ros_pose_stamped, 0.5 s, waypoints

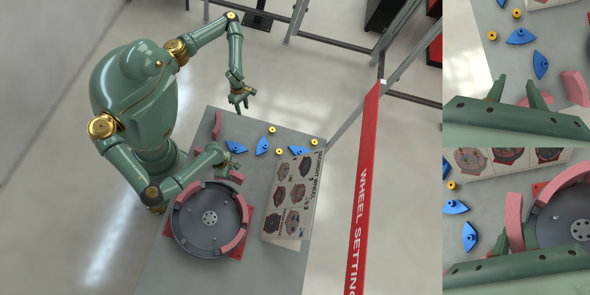R 530 -30 1005, 39 14 -91, 33 -95 -1, 27. L 408 291 1032, 37 -8 -93, -22 -98 0, 44. Base. Camera 687 -527 2307, -18 41 -90, 85 52 6
right_pose: {position: {x: 0.5301, y: -0.0301, z: 1.0053}, orientation: {x: -0.963, y: -0.161, z: -0.211, w: 0.039}}
right_gripper: {position: 0.0267}
left_pose: {position: {x: 0.4076, y: 0.2905, z: 1.0317}, orientation: {x: 0.975, y: -0.107, z: 0.193, w: 0.019}}
left_gripper: {position: 0.0435}
base: {forward: 0.0000, left: 0.0000, turn_left: 0.000}

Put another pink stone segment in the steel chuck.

right_pose: {position: {x: 0.5109, y: -0.0750, z: 0.9926}, orientation: {x: -0.969, y: -0.123, z: -0.213, w: 0.026}}
right_gripper: {position: 0.0167}
left_pose: {position: {x: 0.4072, y: 0.2905, z: 1.0319}, orientation: {x: 0.975, y: -0.106, z: 0.193, w: 0.018}}
